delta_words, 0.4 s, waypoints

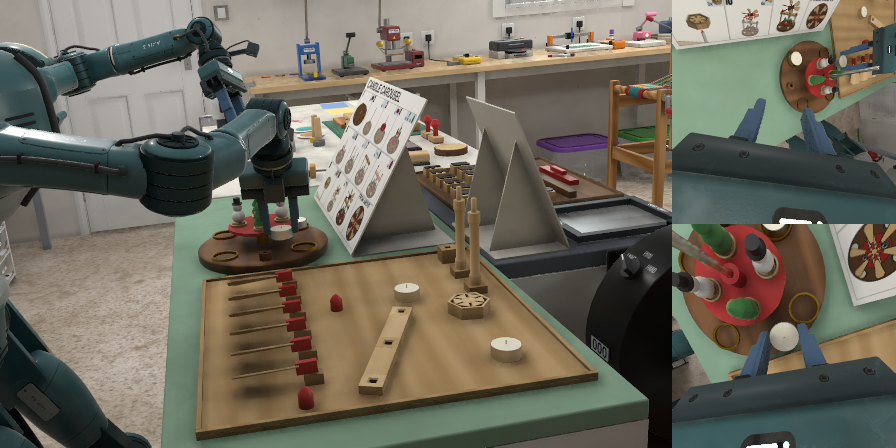R -124 375 1230, -1 94 34, 100 1 1, 36. L -218 238 1533, 32 83 -47, -32 -37 -87, 48. Base. Camera 450, -2 29 96, 100 8 0

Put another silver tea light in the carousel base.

R right 33 down 19 away 31 ccw 7 close 11 L right 0 tipaway 0 B500500500
